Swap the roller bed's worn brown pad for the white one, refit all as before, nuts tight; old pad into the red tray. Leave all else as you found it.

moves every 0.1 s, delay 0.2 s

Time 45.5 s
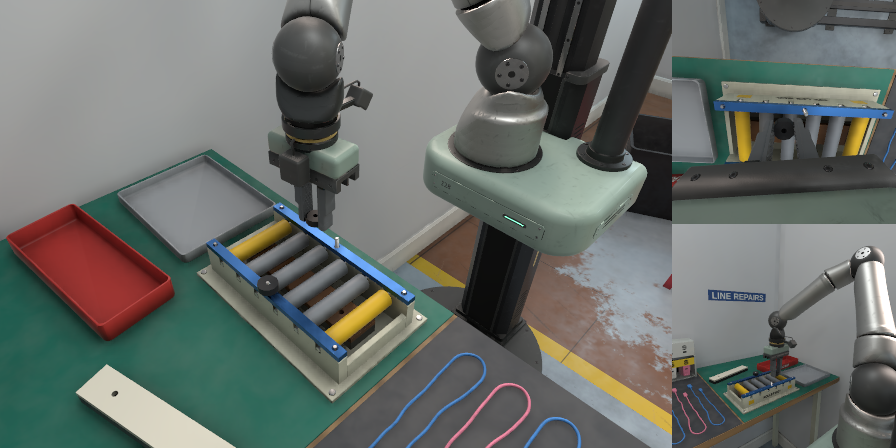C540 R488614390501600500564499424024e518504458

R458506520501556500500
R457508520500556501500
R457510521500556501500
R458512521501555501500
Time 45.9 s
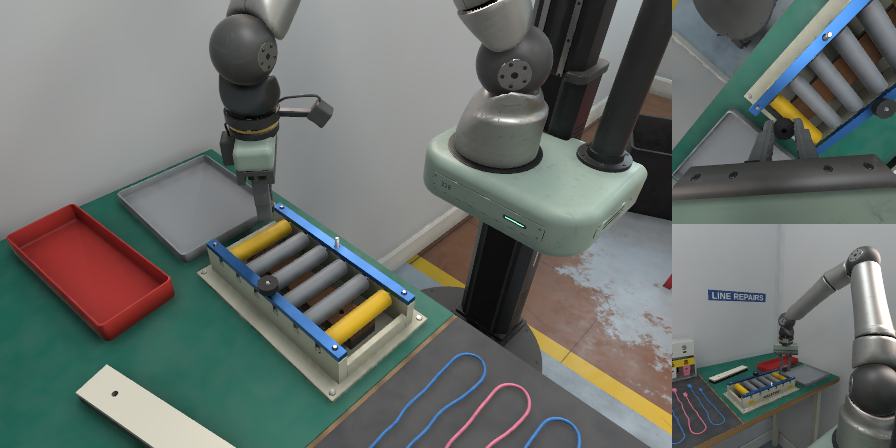C540 R469616400501600500484500401024e517505455

R458513521501556500500
R457513521500556500500
R457513521500555501500
R458512520500555501500
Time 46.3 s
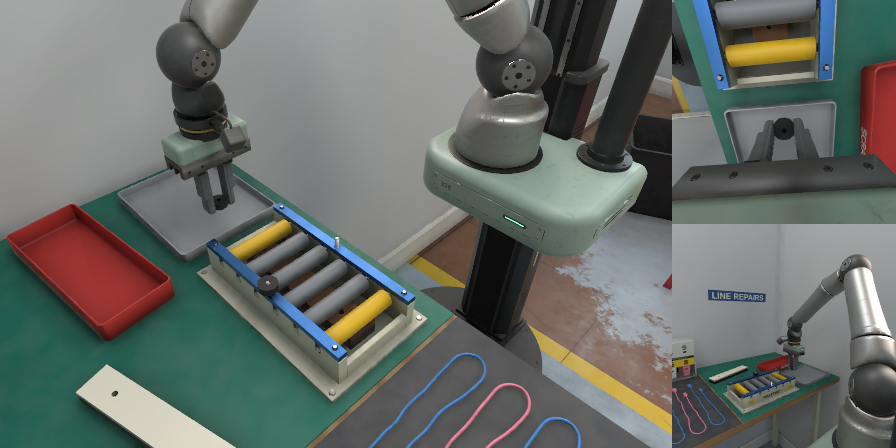C540 R450622409501600500414501449024e509510452

R458510520500556500500
R457507520500556500500
R459506520501554500500
R468504516501543500500
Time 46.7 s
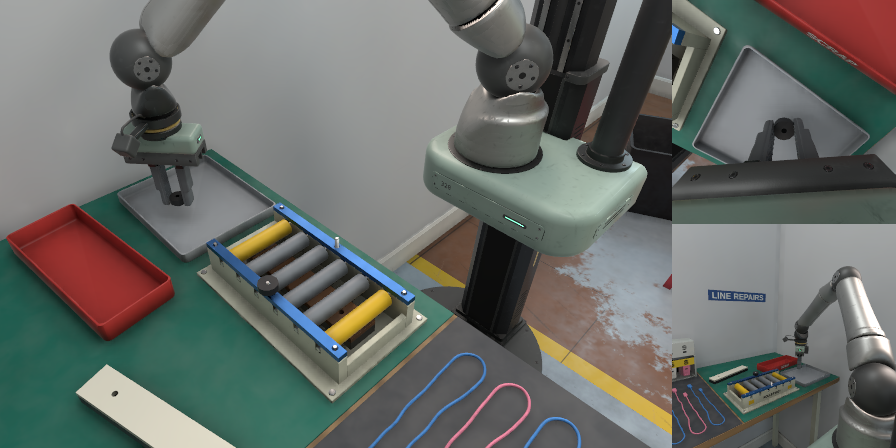C540 R431626419501600499405501532024e501518447

R478502511500530501500
R489501506500515501500
hold
R500500500500501500500
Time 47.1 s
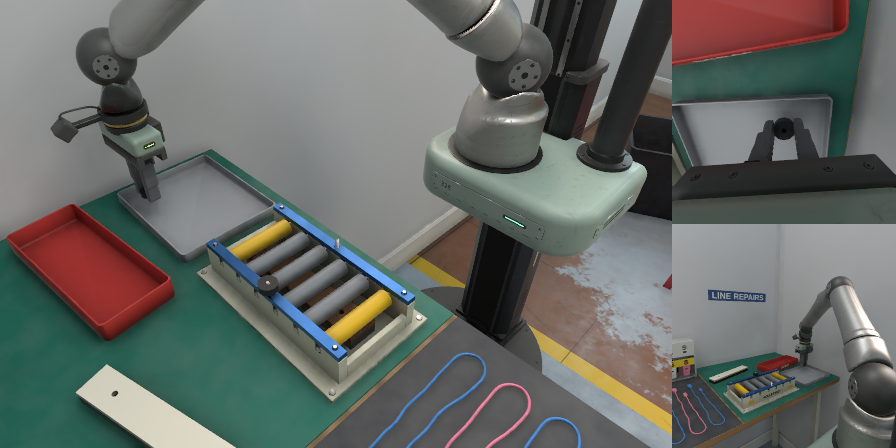C540 R421628424500600500431500572024e496524445

hold
hold
R499508499
R499516499e493508502
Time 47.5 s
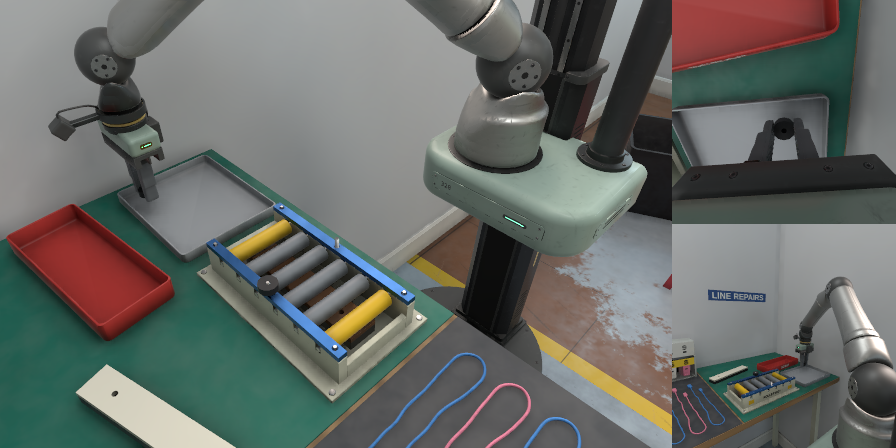C540 R420628424500600500432500573024e496524445

R499516500
R500511500
R500506499
R500502500500500500510
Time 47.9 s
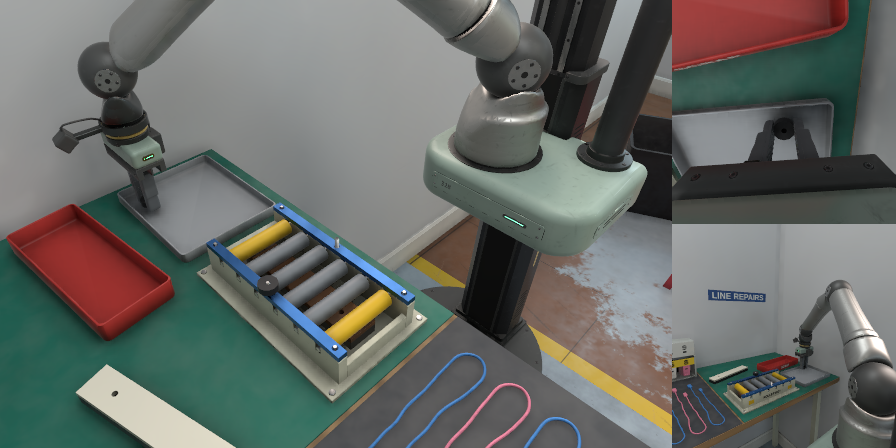C540 R420634424500600500431500573024e494527445

R500501500
hold
hold
hold
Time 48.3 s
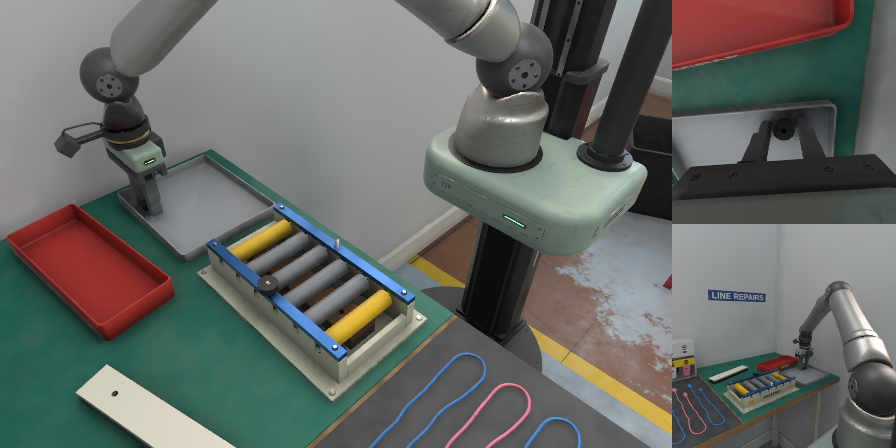C540 R420634424500600500431500573034e493527445

R500497500
R500494500
R500488500
R501483499500502500500
R508477492500514500500
R516472483500528500500
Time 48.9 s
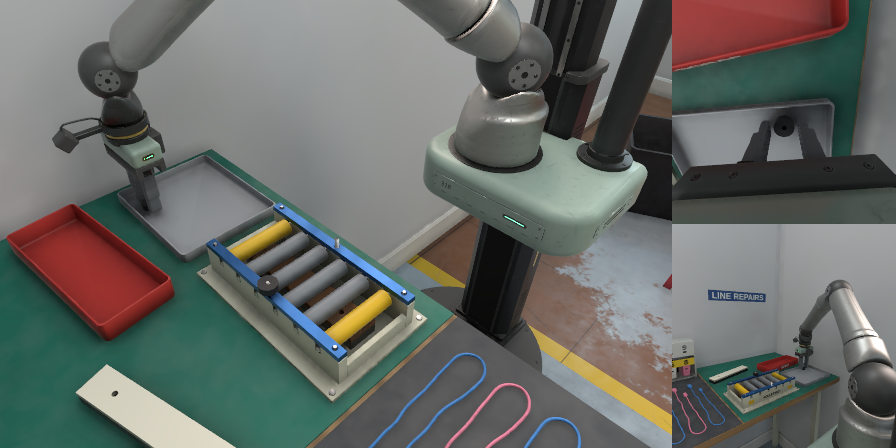C540 R420630424500600500432500573034e495525445

R525471475500541500500
R530474470500551500500
R532479467500555499500
R532484467500556499500
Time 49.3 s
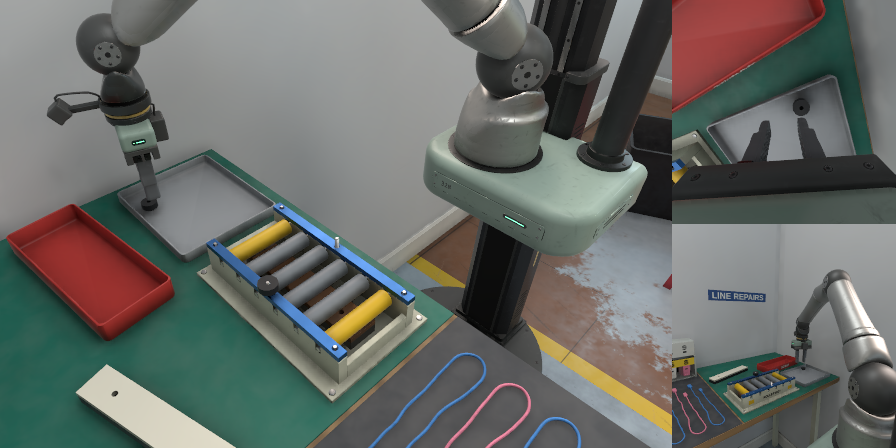C540 R428619415499600500475500597034e506514436

R532491468500557500500
R532496468500557500500
R532499468500556499500
R532500467500556499500
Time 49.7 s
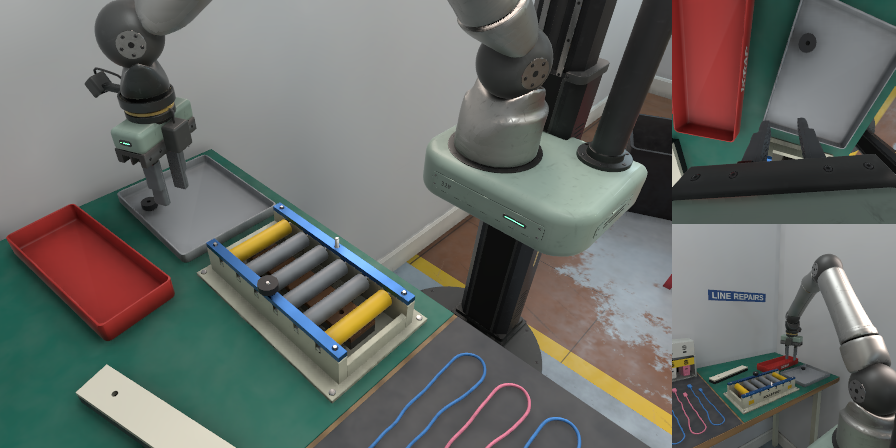C540 R444612399499600500566501575034e518508424

R532500467500556500500e523495480
R532500468500556500500
R532500468500556500500
R532500467500556500500
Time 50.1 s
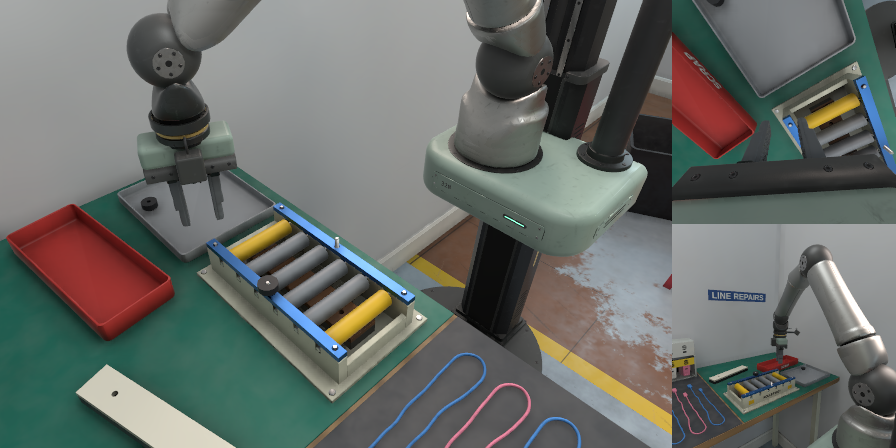C540 R457613385500600500600500510034e529505415

R532500467500556500500
R531500470500554499500
R523501477500542499500e527506473
R515501485501529500500e535515460
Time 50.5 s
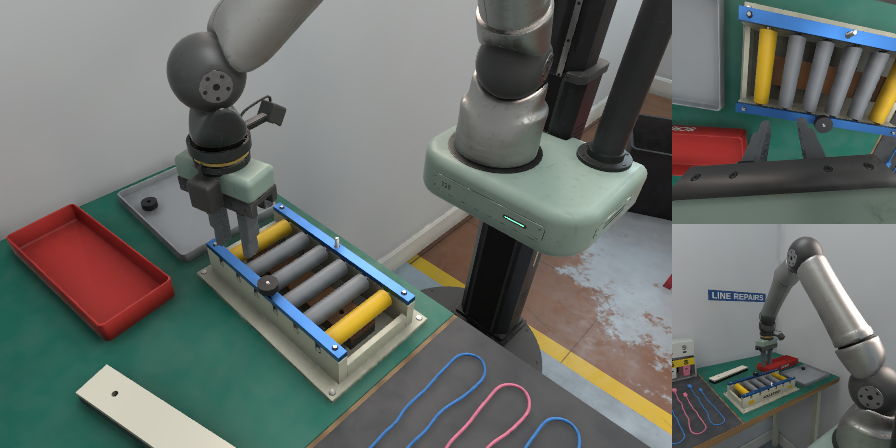C540 R471612371500600500572500431034e540505405

R512500488501521500500e540523454
R507499491500512500500e528518469
Re511507489
R499500501
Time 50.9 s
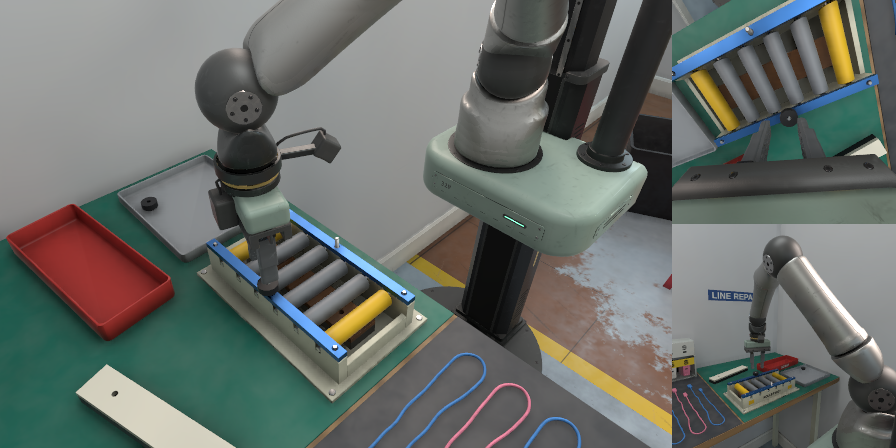C540 R478613364500600500537500407034e554513388

hold
R500501500
R499509500e502506493
R499518500e503513485
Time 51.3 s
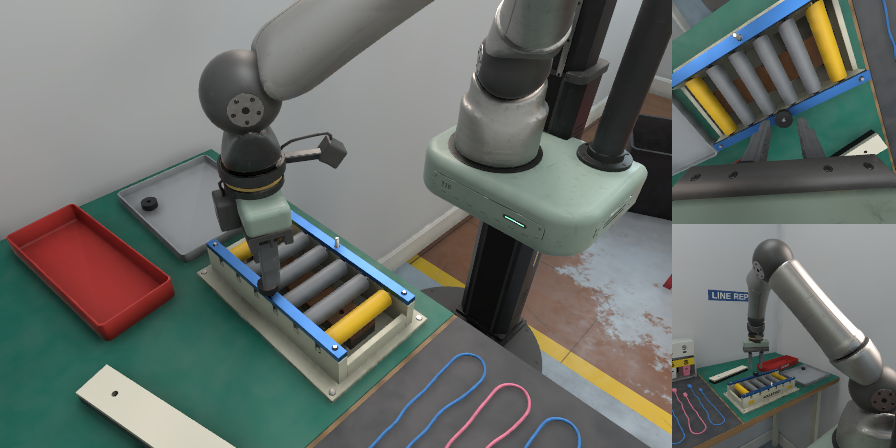C540 R478613363501600500536500407034e554513388

R500519500e504516484
R500515501e505514486
R500508500e504509491
R500503500500500501466
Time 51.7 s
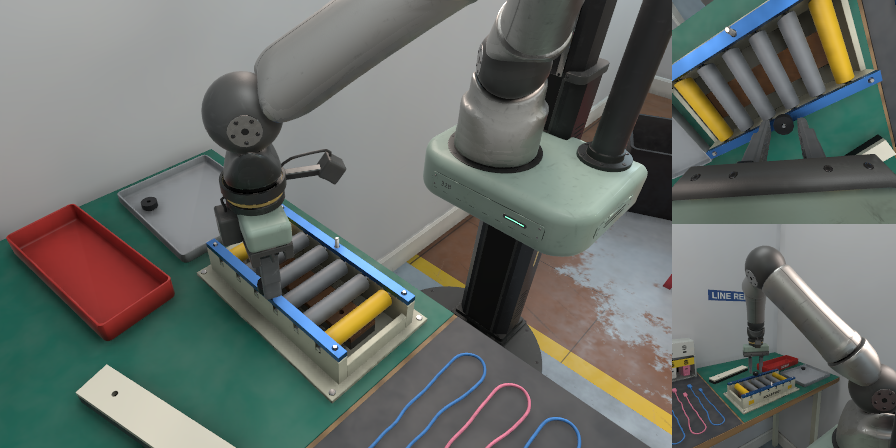C540 R478619364500600500536500407034e556519381

hold
R500500500
hold
R500500500500497500500
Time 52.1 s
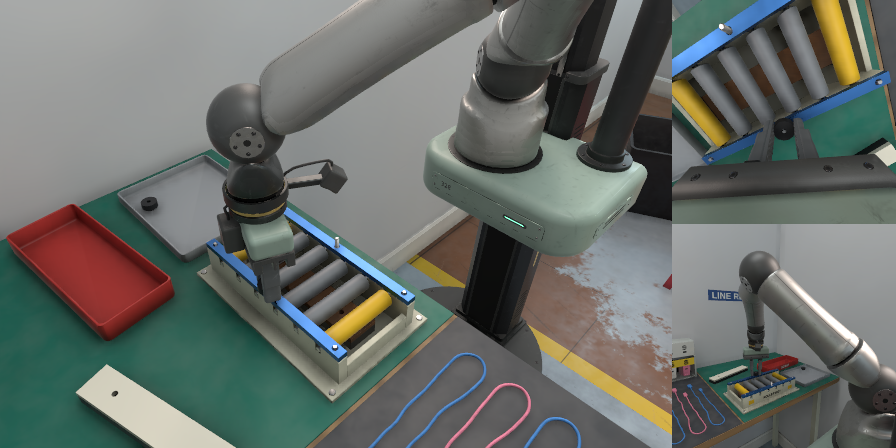C540 R478621364500600500536500407024e556520381

R500500500500478500500
R500500500500455500500
R500500500500444500500
R500500500500442500500
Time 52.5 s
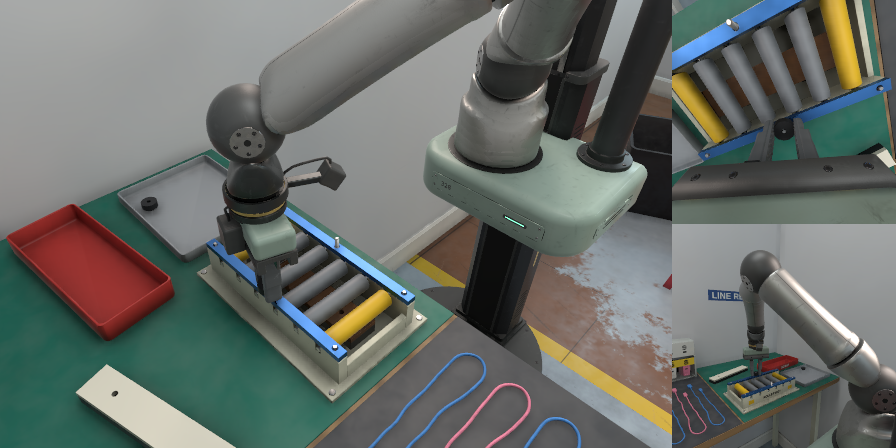C540 R478621364500600500566500425024e554517384

R500500500500442500500
R500500500500441500500
R500500500500442500500
R501500500500442500500
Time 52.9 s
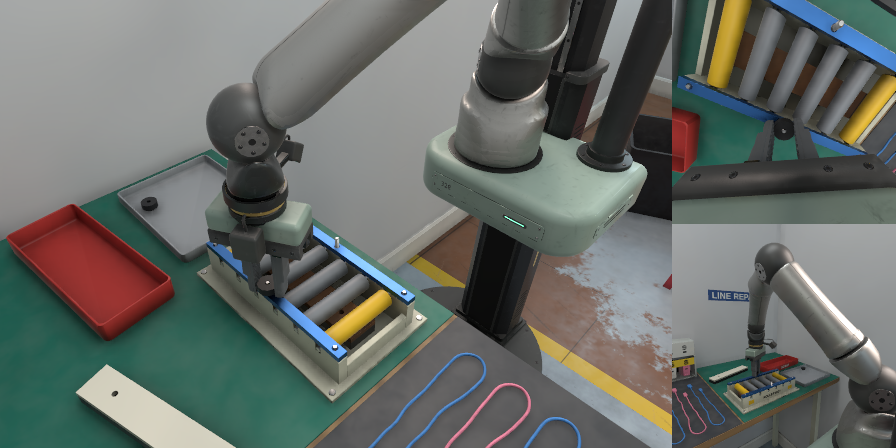C540 R478621364500600500600500493024e548512391

R501500500500442500500
R501500500500442500500
R501500500500442500500
R501500500500442500500
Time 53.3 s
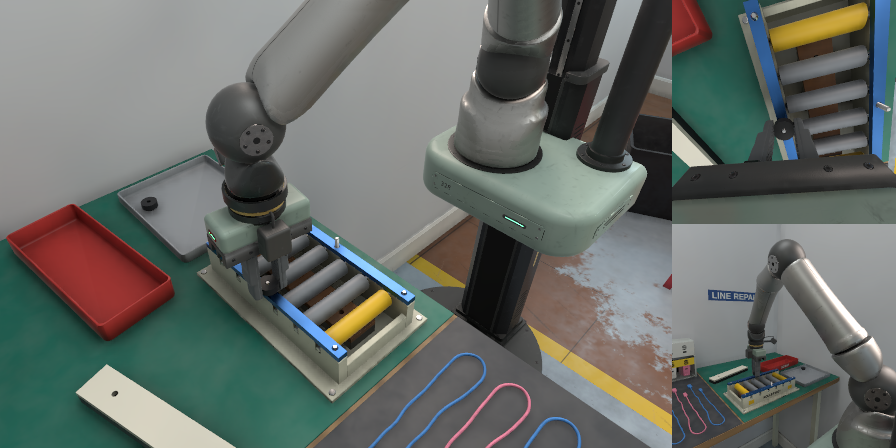C540 R477621364500600500567501574024e542509398

R501500500501442500500e490497510
R501500500501442500500
R501500500500442500500
R501500501500442500500
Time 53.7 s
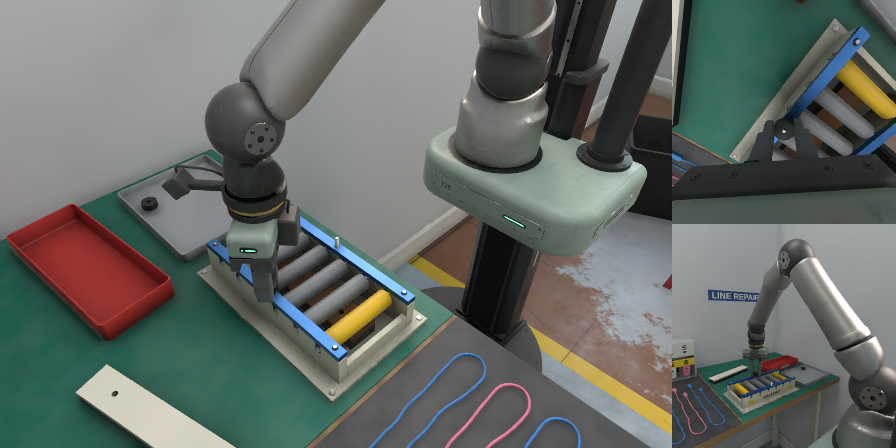C540 R477621363500600500484500599024e537507404

R501500501501442500500
R501500501501442500500
R501500501500442500500
R501500501500442500500
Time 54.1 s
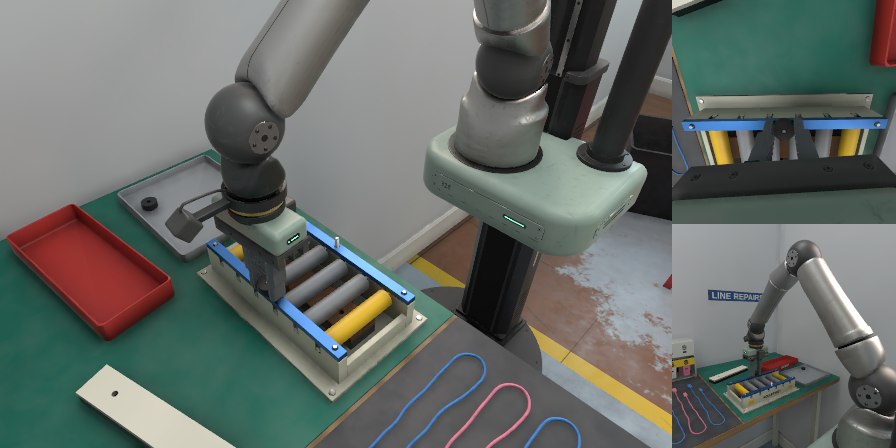C540 R477621363500600500408500539024e532506410

R501500501500442500500
R501500501500442500500
R500500501500442500500e492500509
R500500501500442500500
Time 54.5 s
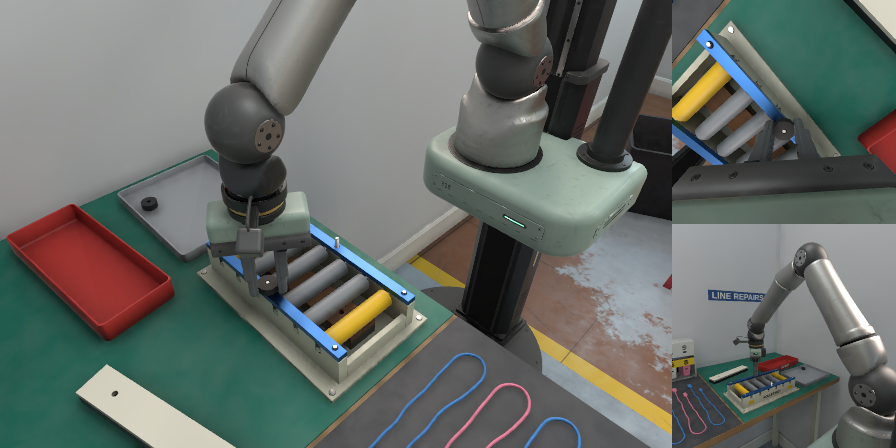C540 R478620363500600500407500463024e527506415

R500500501500442500500
R500500501500442500500
R500500500500442500500
R500500500500442500500
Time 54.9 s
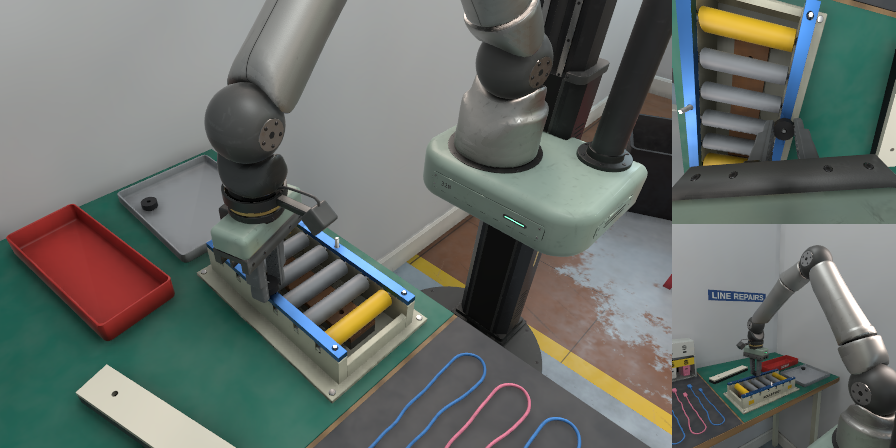C540 R478620363500600500471500404024e522507420

R500500500500442500500
R500500500500445500500
R500500500500465500500
R500500500500487500500
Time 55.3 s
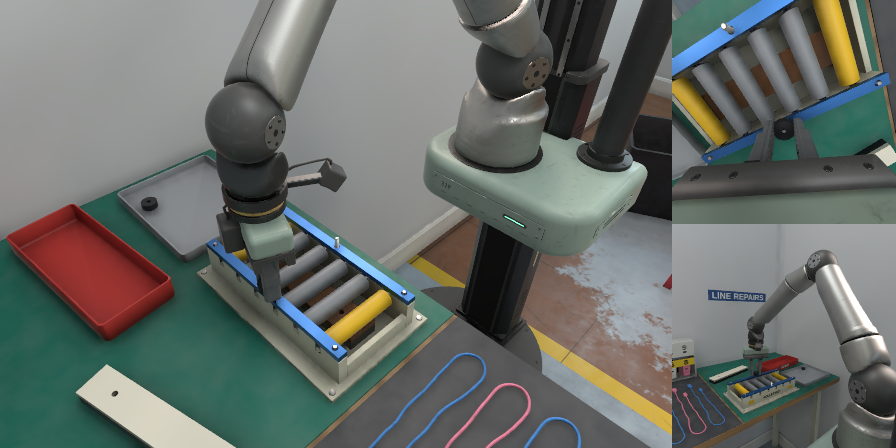C540 R478620364500600500556500417024e516508426

hold
hold
R500500500500500500510
R500500500500500500508
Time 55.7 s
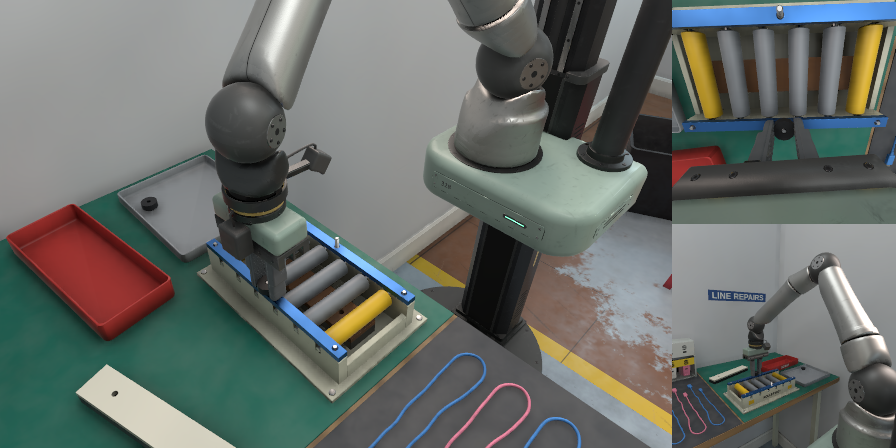C540 R478620364500600500573500431024e516509426

hold
hold
R500500500500503500500
R500500500500523500500
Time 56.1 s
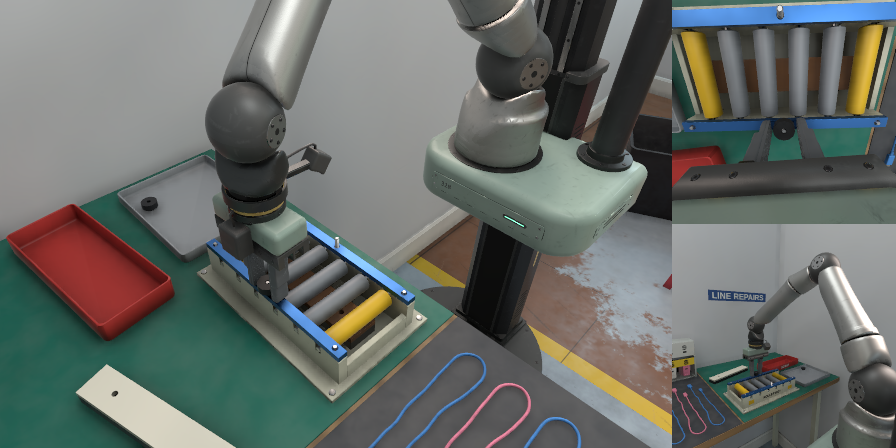C540 R478620364500600500573500431032e516509426

R500500500500546500500
R500500500500556500500
R500500500500558500500
R500500500500558500500
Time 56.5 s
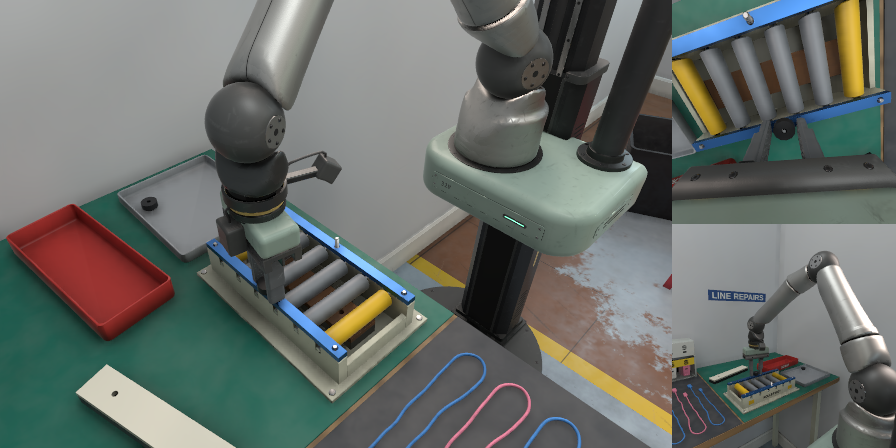C540 R478620364500600500534500406032e519507423

R500500500500558500500
R500500500500558500500
R500500500500558500500
R500500500500558500500
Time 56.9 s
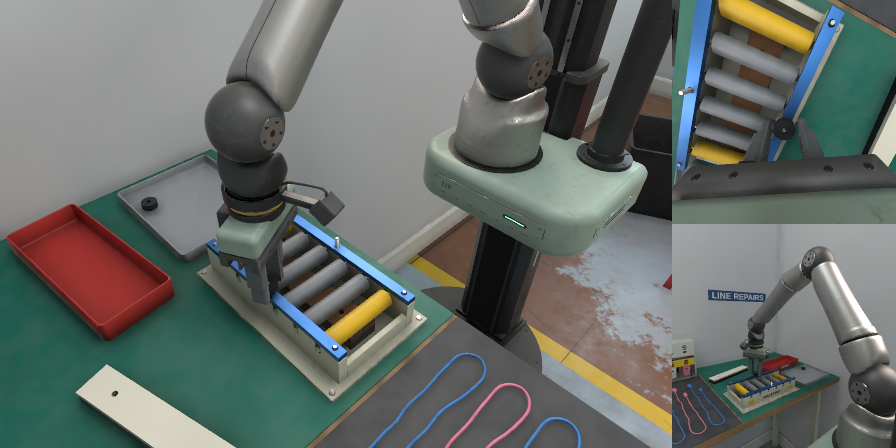C540 R478620364500600500447500415032e524506418

R500500500501557500500
R500500500501557500500
R500500500500558500500e514500486
R500500500500558500500
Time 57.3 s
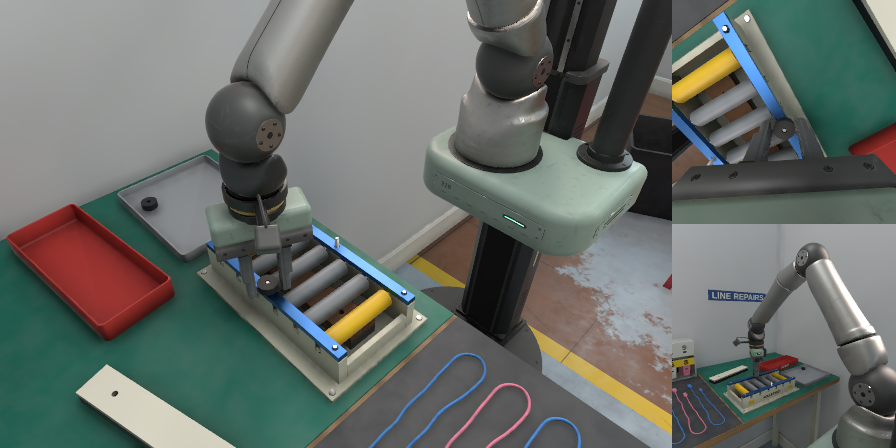C540 R478620364500600500401500488032e529506412

R500500499500558500500
R500500500500558500500
R500500500500558500500
R500500500500558500500
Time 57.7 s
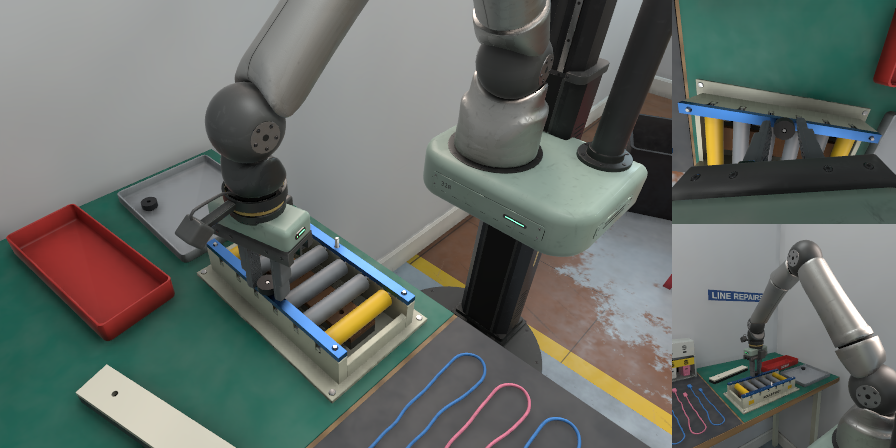C540 R478620363500600500429500570032e535506407

R500500500500558500500
R501500500500558500500
R500500500500558500500
R500500500500558500500
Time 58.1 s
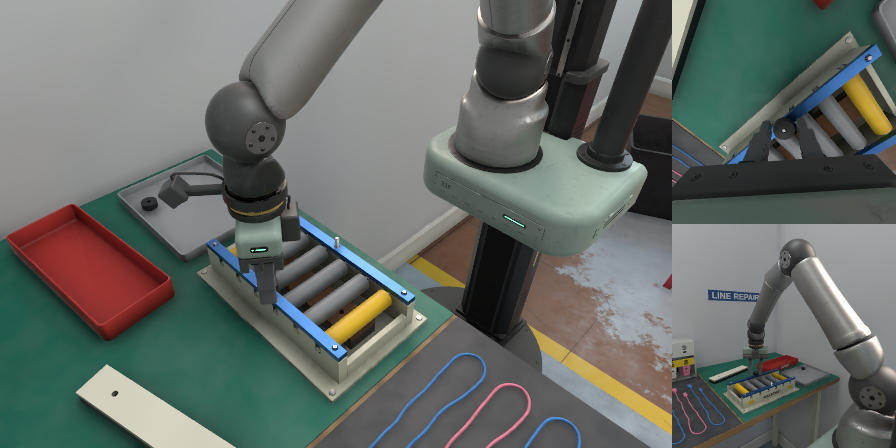C540 R478620363500600500521500598032e540508401

R500500500500558500500
R500500500500558500500e514508483
R500500500500558500500
R500501500500558500500
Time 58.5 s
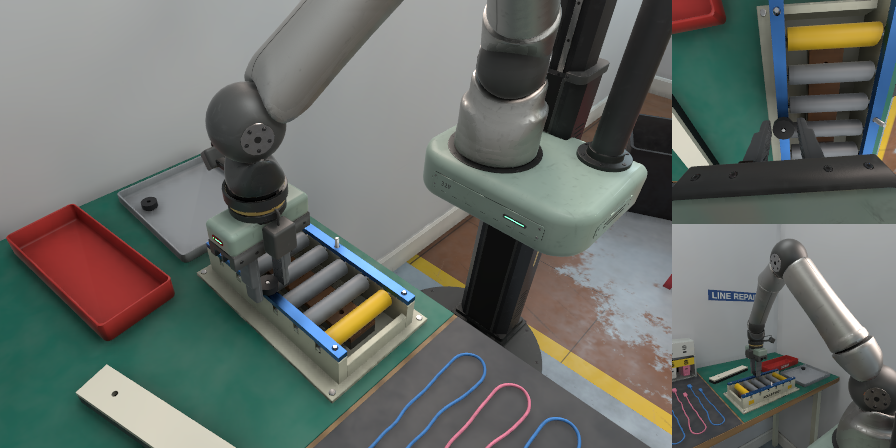C540 R478620364500600500584500554032e546510394

R500501501500558500500
R500500500500558500500
R500500500500555500500
R500500500500535500500
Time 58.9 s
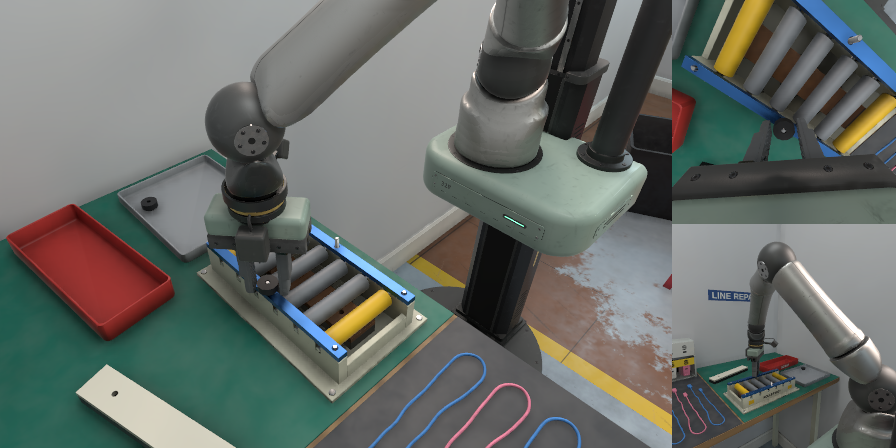C540 R478620364500600500595500468032e551514387

R500500500500513500468
hold
hold
hold
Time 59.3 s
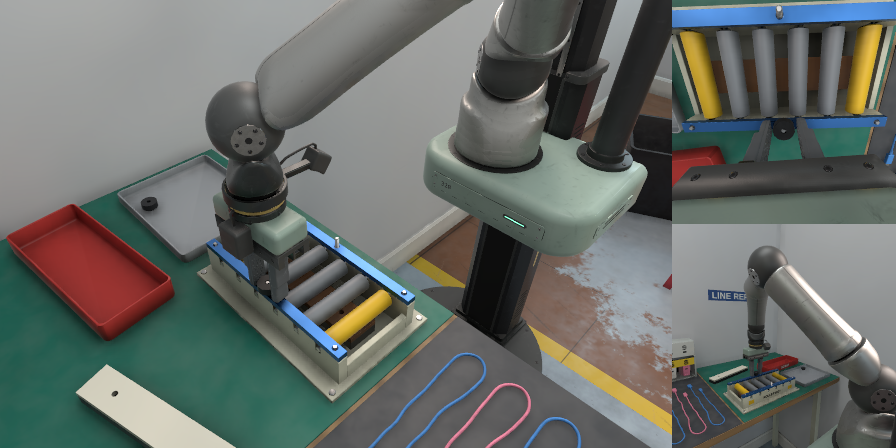C540 R478620364500600500572500431032e553516385

hold
hold
R500500500500497500500
R500500500500477500500
